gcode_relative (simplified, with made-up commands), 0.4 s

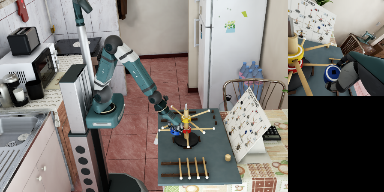R 488 -131 188, 2 18 -98, 83 -55 -9, 32, tips 16 14 124, 15 77 125, 6 44 63. Base. Camera 531 -1474 1192, -13 86 -50, 99 11 -8

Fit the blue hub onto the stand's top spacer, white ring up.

G91 G1 X34.9 Y54.9 Z88.0 A5.8 B-7.2 C-4.0 S17.0
